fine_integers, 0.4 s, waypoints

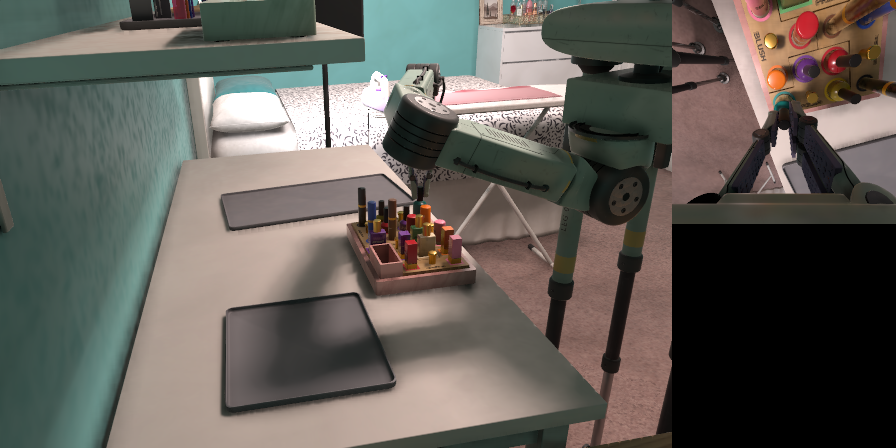R 321 -384 912, 0 0 -100, 83 -56 0, 12. Base. Camera 1073 562 1344, -45 -80 -39, -86 50 -4
32136,-38401,91165,27720,14727,-10,1248,0,0,0

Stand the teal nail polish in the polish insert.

32108,-38505,90165,27719,14725,-10,706,-12,-21,-1
